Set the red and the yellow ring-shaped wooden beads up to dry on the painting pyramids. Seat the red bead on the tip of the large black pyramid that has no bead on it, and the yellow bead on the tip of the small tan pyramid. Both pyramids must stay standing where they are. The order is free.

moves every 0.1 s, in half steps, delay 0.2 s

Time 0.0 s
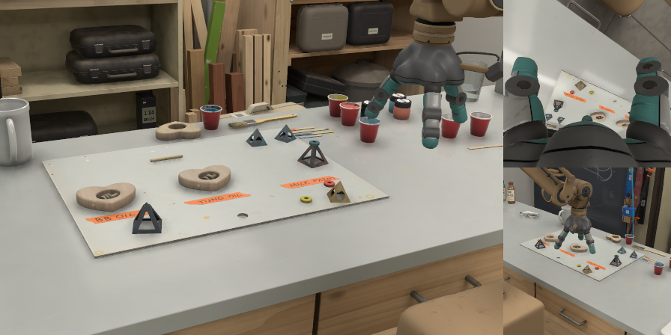C523 R569582487500600500410500456133t500420620i570540620m430540620e595472402

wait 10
R498500501t500504500i497498500m503498500
R495502503t500507500i494496500m506496500
R491506505t500510500i491495500m509495500
R488508507t500511499i491495499m509495499
R483510507500502500500t500511499i491495499m509495499
R480514509500506500500t500511499i491495499m509495499
R476516511500514500500t500511500i491495500m509495500
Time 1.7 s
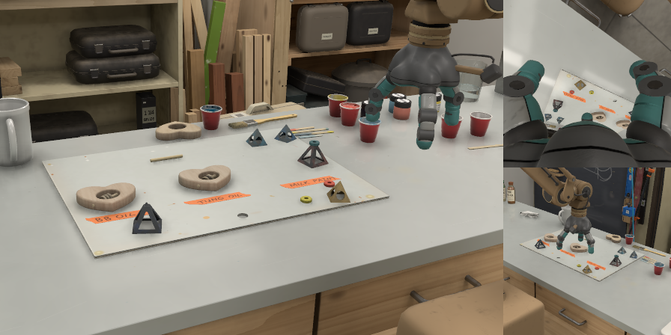C523 R567583488500600500410500456116t500432620i559534620m441534620e593473405

R472518516500522500500t500511500i490494500m510494500
R469520517500528500500t500511500i490494500m510494500
R464522518500530500500t500512499i490494500m510494500
R461524520500534500500t500512496i490494497m510494497
R459526521501536502500t500512494i490494495m510494495
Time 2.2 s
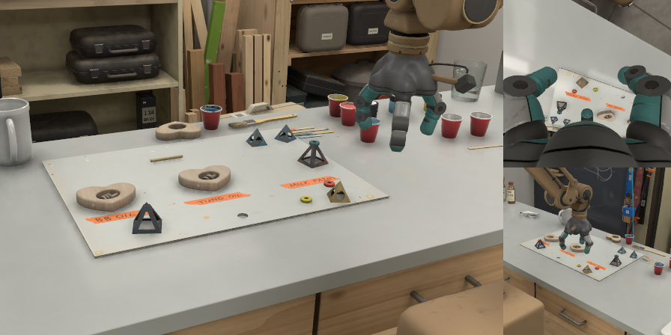C523 R559588492500600500404500473085t500448619i546527620m454527620e589475413

R459528521501536502500t500511492i490494492m510494492
R459528521500536500500t500511493i490494492m510494492
R457528522500538500500t500511496i490494495m510494495
R457528522500538500500t500506499
R459528521500538500500t500502499i497498498m503498498
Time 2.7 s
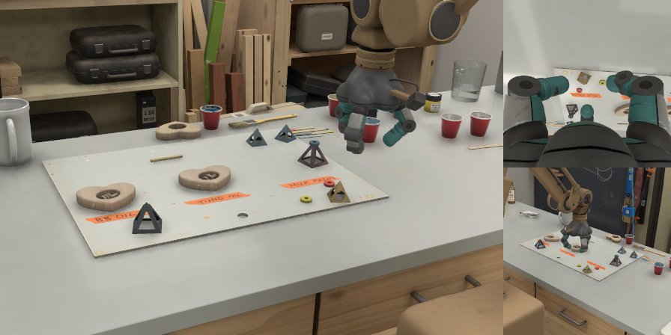C523 R548596497500600500400500506051t500465611i532518612m468518612e582480424

R459528521501536502500t500502500i498499499m502499499
R459530521501536502500t500503499i496498499m504498499
R461532520500536500500t500503498i496498498m504498498
R466532517500536500500t500501500i499499500m501499500
R470532517500532500500
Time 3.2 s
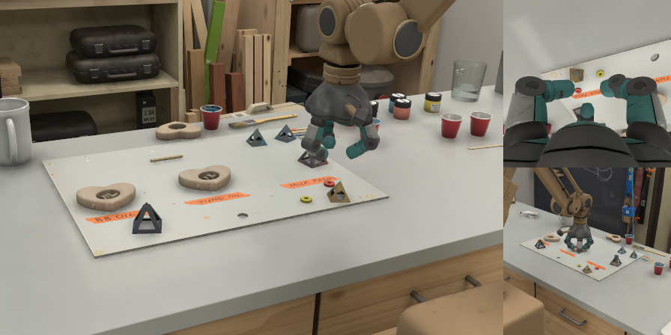C523 R537604503500600500408500540038t500471610i526515609m474515609e574487433

R476530514501528502500t500502499i497498498m503498498
R478528510501526502500t500501500i499500500m501500500
R485526506500522500500t500501499i499499499m501499499
R491526505500518500500t500503499i497498499m503498499
R497522502500512500500t500500501i500500501m500500501
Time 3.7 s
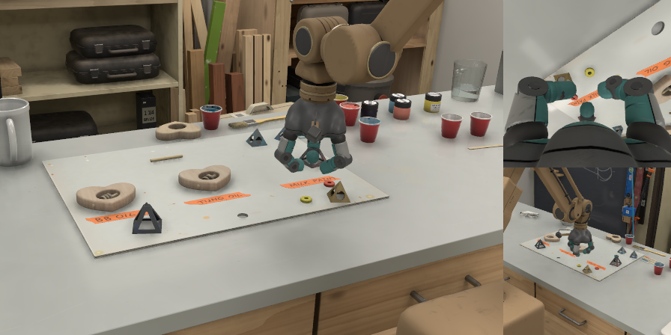C523 R529612507500600500423500564033t500473609i523513608m477513608e569493439

R498516501t500501500i498499500m502499500
R500512500t500499501i501501501m499501501
R500508500
hold
hold
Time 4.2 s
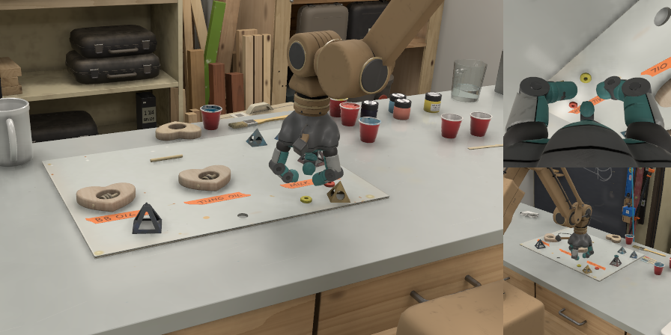C523 R529617507500600500428500569031t500474609i522513609m478513609e567496442

hold
hold
R502506499
R503514501
R501520502
R501524502
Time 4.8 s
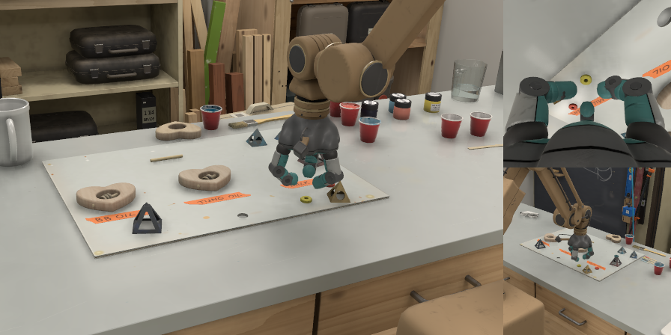C523 R529619507500600500428500569032t500474609i523513609m477513609e567497443

R501524502
R503522501
R503518501
R501514502
R500510500
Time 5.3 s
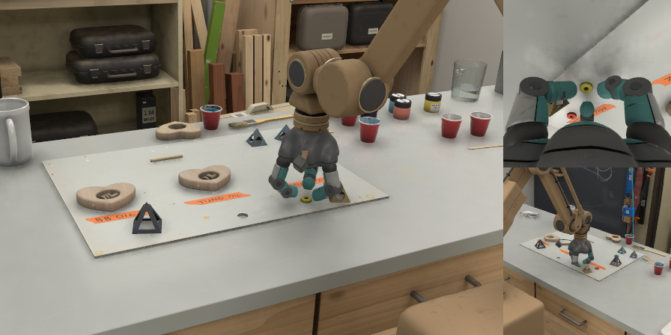C523 R529625508500600500428500569032t500474609i523513609m477513609e565500446

R500508500
hold
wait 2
Rt500503501i498499501m502499501
Rt500505501i496498501m504498501
Rt500505500
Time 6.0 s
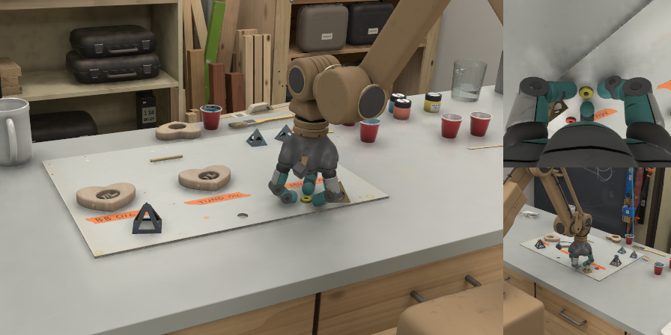C523 R529627508500600500428500569032t500474609i523513609m477513609e564502447

Rt500505500i495497501m505497501
Rt500505500i494497503m506497503
Rt500505500i494496502m506496502
Rt500505500i494497500m506497500
Rt500505500i495497499m503498500
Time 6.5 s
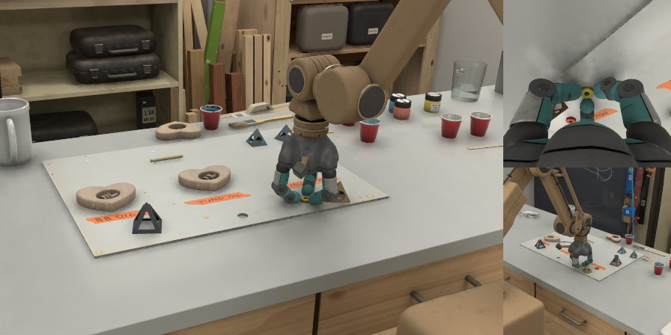C523 R529627508500600500428500569017t500482610i516510612m483510612e564501447

R500504500t500501498i497498497m503498497
Rt500501497i496498495m505497495
hold
Ri496498497
Rt500501500m504498497
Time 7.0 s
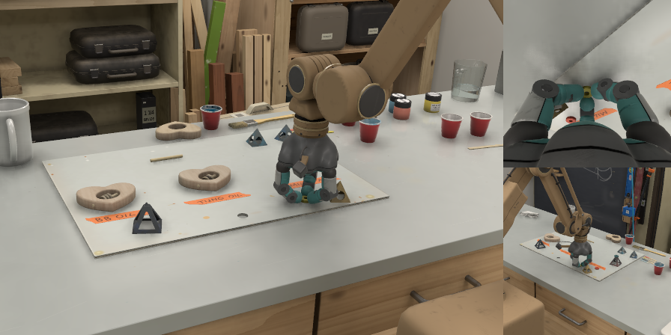C523 R529627508500600500428500569013t500484608i515509612m485509612e564501447

hold
hold
R500496500
R500488500
R500476500
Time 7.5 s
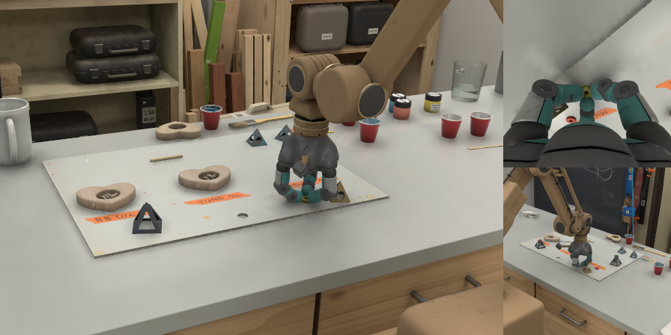C523 R529626508500600500428500569013t500483609i514508611m485508612e565501447

R502462499t500503498i496498497m504498497
R506448499t500503497i496498496m504497496
R513440502t500504497i495497496m505497496
R533444509i495497495m506497495
R553454514t500505496i494496494
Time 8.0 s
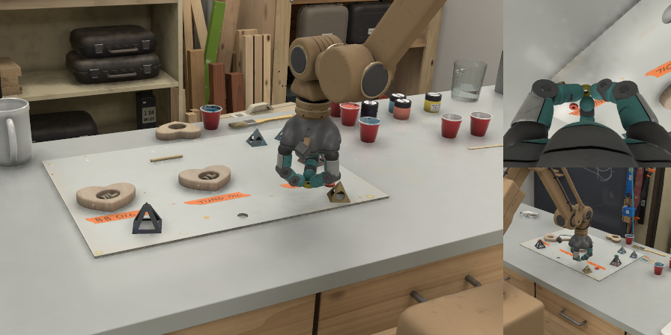C523 R530615508500600500428500569012t500483609i514508612m486508612e568495441

R562478516m507496494
R557502516i493496493m507496493
R536516512
R515520506t500506495i492495492m508495492
R503514501
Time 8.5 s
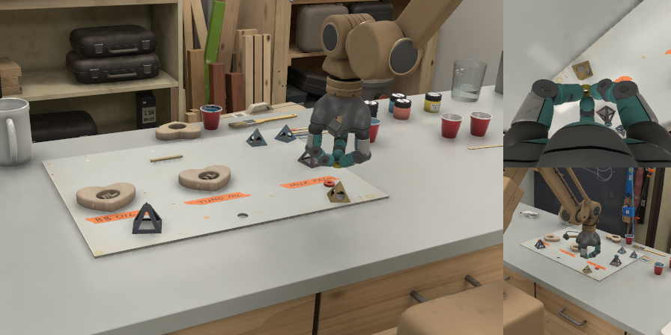C523 R543611512500600500428500569012t500483609i514508612m486508612e575491440

hold
hold
hold
R500506500
R502512499
R502516499
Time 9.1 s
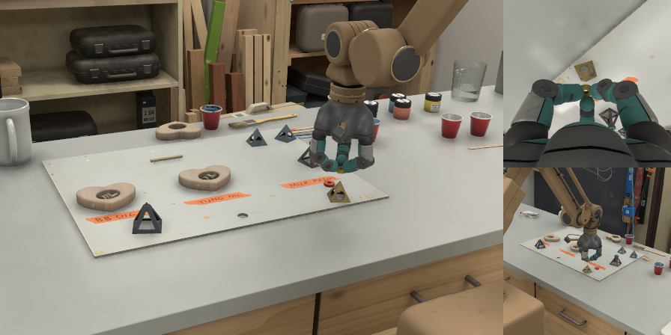C523 R544613512500600500428500569012t500483609i514508612m486508612e575493442

R500518500
R500516500
R500514500
R502510499
R500508500
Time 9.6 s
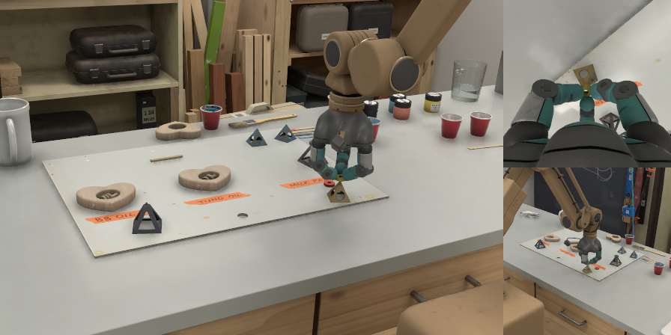C523 R544617512500600500428500569012t500483609i514508612m486508612e574495444

hold
R499500498
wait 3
Rt500505496i494495494m506496494
Rt500502499i498498498m502498498
Rt500499500i500500499m500500499
Ri501501498m499501498
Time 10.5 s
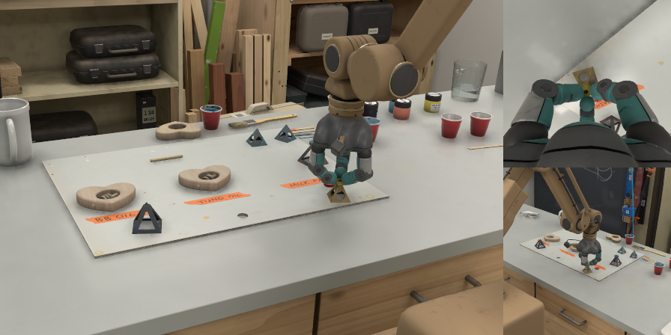C523 R544619512500600500428500569012t500483609i514508612m486508612e574495445

Rt500498500i502501497m498501497
Rt500498500i503502498m497502498
Rt500496500i505503499m495503499
Rt500493500i507504500m493504500
Rt500493500i506504501m494504501
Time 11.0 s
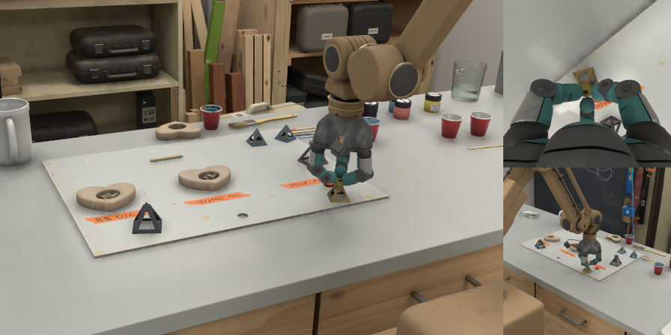C523 R544619512500600500428500569016t500481609i516509609m484509609e574496445

hold
Rt500497500
hold
hold
R500492500
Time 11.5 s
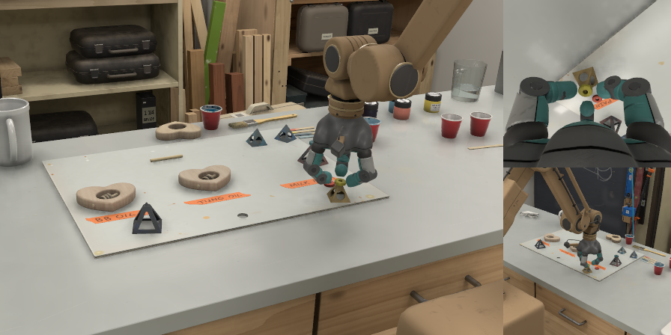C523 R544619512500600500428500569032t500473609i523513610m477513610e574495445

R500484500
R501474502500494500500
R500466504500486500500
R497462520500476500500
R493466536500470500500
R490490551500466500500
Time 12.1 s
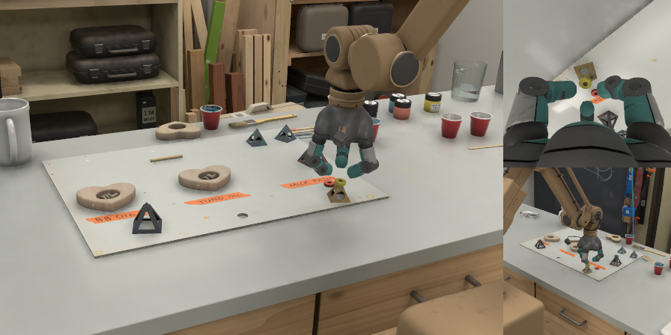C523 R544613513500600500423500564032t500473609i523513610m477513610e575492442

R488516557500464500500
R492534543500468500500
R497542520501474502500
R500534504501484502500
R500522500500492500500
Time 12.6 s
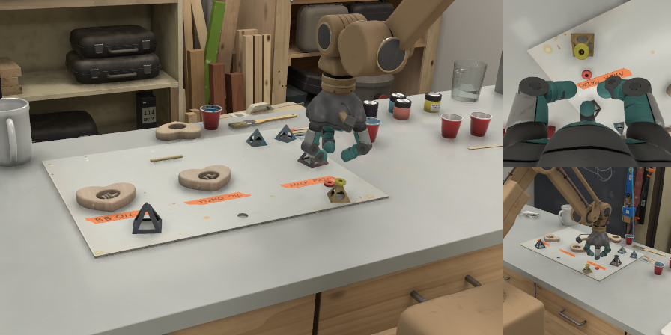C523 R541615525500600500408500538032t500473609i523513610m477513610e573500449

R500510500
hold
hold
hold
hold
R500506500
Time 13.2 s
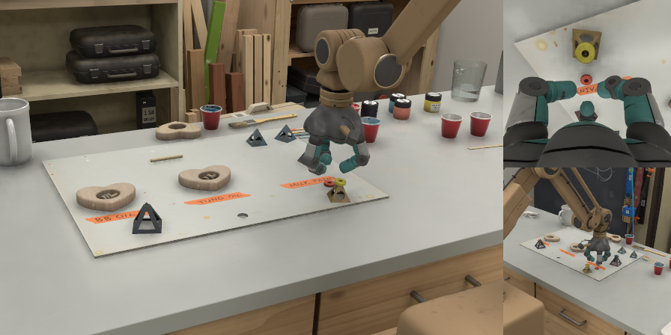C523 R541619525500600500406500533032t500473609i523513610m477513610e572501451

R500512500
R500518500
R500522500
R500520500
R500518500
R502516499
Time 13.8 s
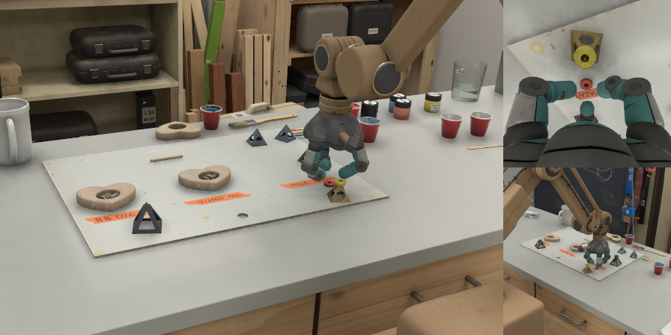C523 R541623525500600500406500533032t500473609i523513610m477513610e572504453

R502512499
R500508500
R500506500
hold
hold
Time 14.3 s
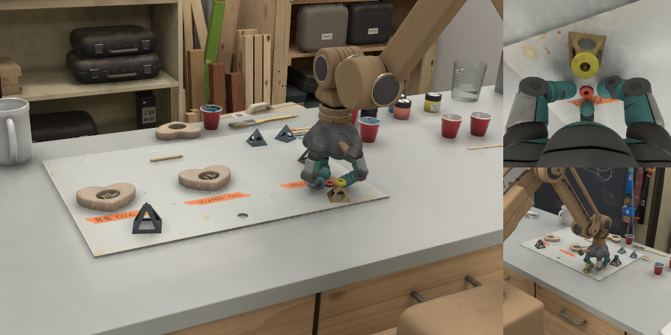C523 R541627525500600500406500533032t500473609i523513610m477513610e571506455

Rt500501501i498499500m502499500
Rt500504501i496497500m504497500
hold
Rt500505500i495497501m505497501
Rt500505500i494497502m506497502
Rt500505500i494497502m506497502
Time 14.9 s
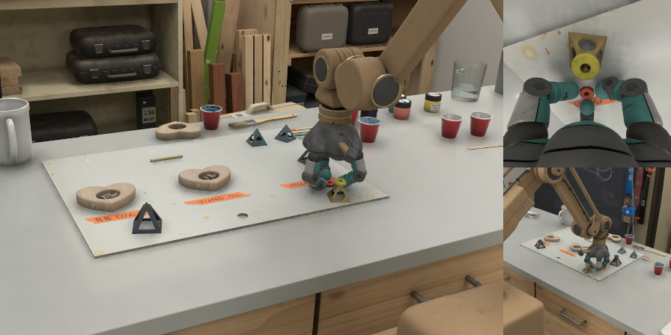C523 R541627525500600500406500533023t500478609i519511610m481511610e571506455

Rt500505500i495497500m505497501
Rt500505500i497499500m502499500
Rt500501498i497498497m503498497
Ri496498496m503498496
Rt500500499
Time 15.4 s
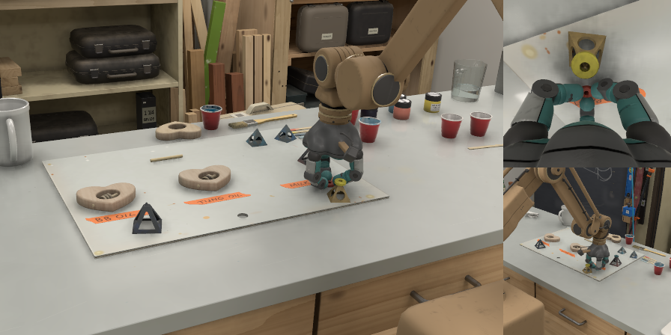C523 R541626525500600500406500533013t500484609i515509612m485508612e571506454

Ri497498497m502499498
R500504500
Rt500501499i496497496m503498498
hold
R500498500t500502499i495497496m504498497
R500494500t500503498i494496495
R500488500i494496495m505497496
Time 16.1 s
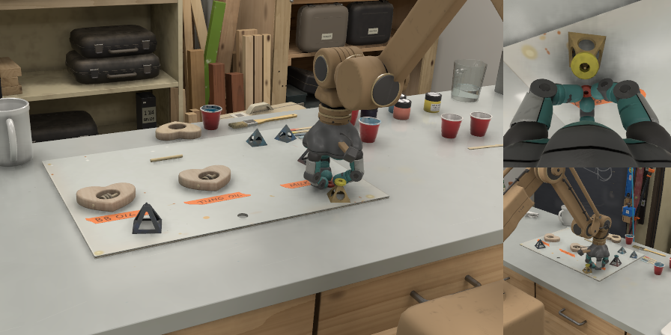C523 R541626525500600500406500533013t500482608i515509611m486508610e571506454

R500474500t500504497m505496495
R499462498i494496494m506496494
R491452491t500505496i493495493m506496493
R476446486i493495493m507495493
R456448474i492495493m507495493
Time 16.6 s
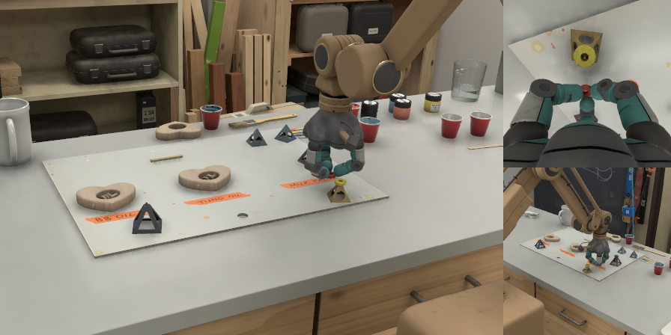C523 R540619525500600500406500533013t500482608i514508611m486508611e572501451

R437456464m507495493
R420470455
R409482448
R405492445
R403496444
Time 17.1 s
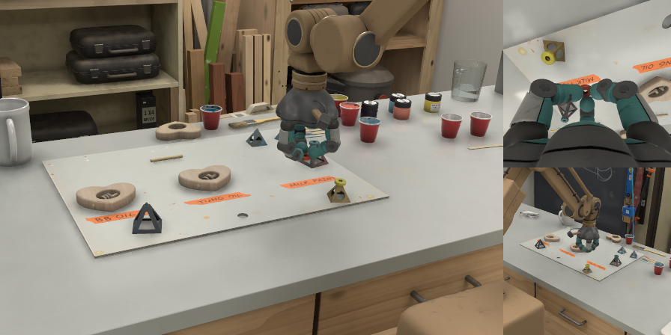C523 R523609515500600500406500533013t500482608i514508612m486508611e567496442

R404498446t500506495i493495492m507495493
R404498446i493494492m507494493
R403498444i493494492m507494493
R403498444i493494492m507494493
R405500445i493494492m507494492
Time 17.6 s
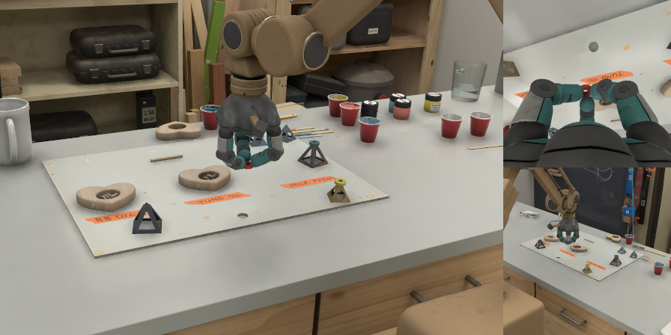C523 R497608500501600500406501533013t500482608i514508612m486508611e556497436

R405500445i493494492m507494492
R406500447i493494492m507494492
R413500450i493494492m506494492
R426502457i493494492m506494492
R442504466i493494492m506494492
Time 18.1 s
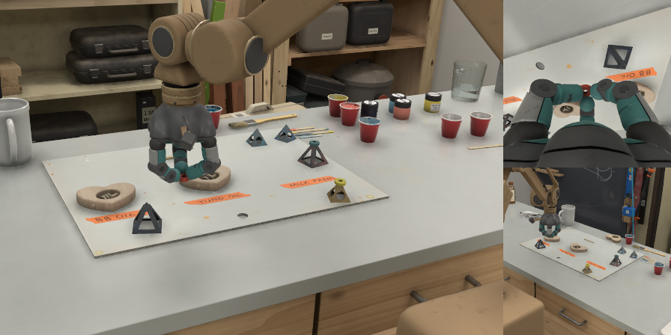C523 R472608485501600500406501533013t500482608i514508612m486508611e544503430

R461508478i493494492m506494492
R480512488i493494492m506494493
R493508495i493494492m506494493
Ri493494492m506494493
Ri493494492m506493493
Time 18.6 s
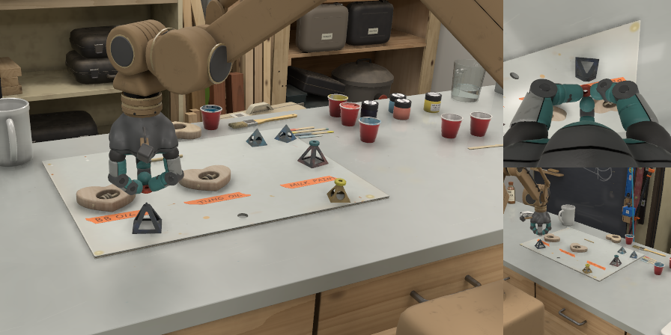C523 R462611480500600500406500533013t500482608i514508612m486508611e539506428

Ri494494492m506493493
Ri494494492m506493493
R500506500i494494492m506493493
R500512500i494494493m506493493
R500516500i494494493m506493493
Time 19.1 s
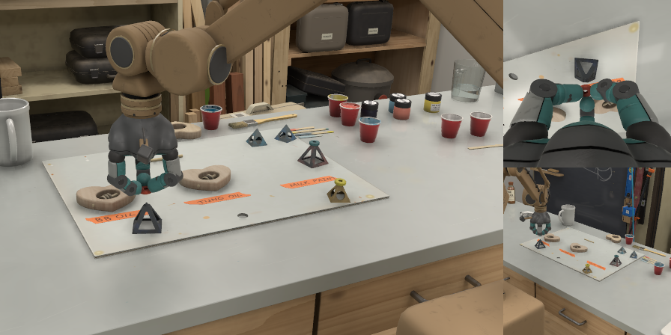C523 R462611480500600500406500533013t500482608i514508611m486508611e539507429

R502518499i494494493m506493493
R502516499i494494493m506493493
R500512500i494494493m506493493
R500510500i494494493m506493493
R502508499i494494493m506493493
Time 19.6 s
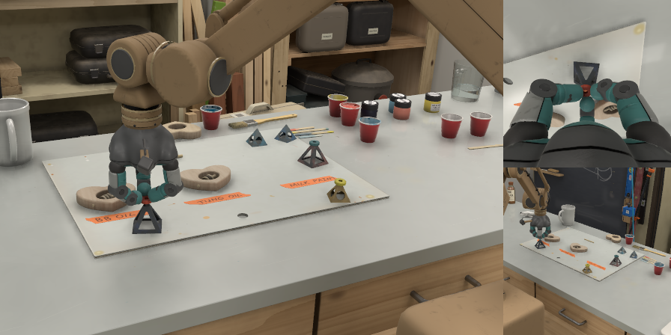C523 R462615480500600500406500533013t500482608i514508611m486508611e538509429

Ri494494493m506493493
Ri494494494m506493493
Ri494493494m506493493
Ri494493494m506493493
Rt500505496i496495495m505495495
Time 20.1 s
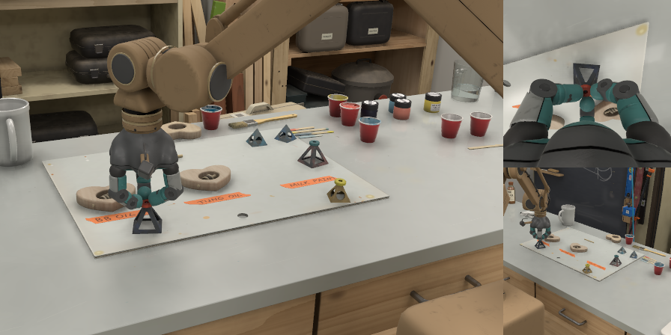C523 R462616480500600500406500533013t500482608i514508611m486508611e537509430

Rt500502498i499498498m502498498
Rt500499500i501500499m500500499
Ri502501498m499501498
Rt500498500i502501498m498501498
Ri503501498m497502498
